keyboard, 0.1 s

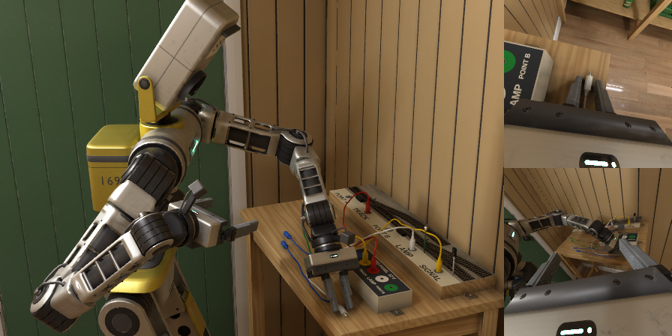R -62 593 1317, 61 18 77, 76 14 -64, 110. L 175 855 1398, 19 79 -59, -95 0 -30, 23. Base. Camera 872, -1 35 94, 100 3 0

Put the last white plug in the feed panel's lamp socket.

L> f1
